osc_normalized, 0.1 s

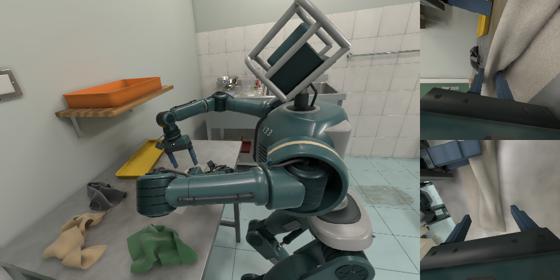R 458 -47 893, -24 2 -97, 97 -1 -24, 88. L 450 68 860, 95 -1 -31, -31 0 -95, 27. Base. Camera 121 606 1330, 28 -86 -42, -96 -26 -10

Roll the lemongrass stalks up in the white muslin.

[-0.014, 0.006, -0.018, 0.002, -0.059, 0.001, -0.60, 0.000, 0.000, 0.000, 0.000, 0.000, 0.000, 0.51, 0.000, 0.000, 0.000]
